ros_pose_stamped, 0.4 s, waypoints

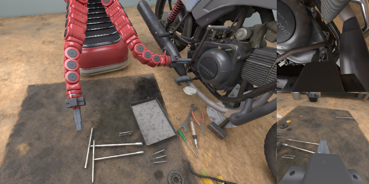R 800 -218 204, 84 -9 -53, -11 -99 0, 0. L 595 498 269, 18 98 -10, -49 0 -87, 23. Camera 1141 -82 794, -59 26 -77, 35 93 4
right_pose: {position: {x: 0.8003, y: -0.2184, z: 0.2039}, orientation: {x: 0.874, y: -0.047, z: 0.483, w: 0.024}}
right_gripper: {position: 0.0000}
left_pose: {position: {x: 0.5949, y: 0.4975, z: 0.2690}, orientation: {x: -0.700, y: 0.249, z: 0.108, w: 0.661}}
left_gripper: {position: 0.0233}

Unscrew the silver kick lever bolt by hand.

right_pose: {position: {x: 0.8000, y: -0.2189, z: 0.2040}, orientation: {x: 0.874, y: -0.047, z: 0.483, w: 0.024}}
right_gripper: {position: 0.0002}
left_pose: {position: {x: 0.5944, y: 0.4942, z: 0.2664}, orientation: {x: -0.708, y: 0.109, z: -0.036, w: 0.697}}
left_gripper: {position: 0.0000}
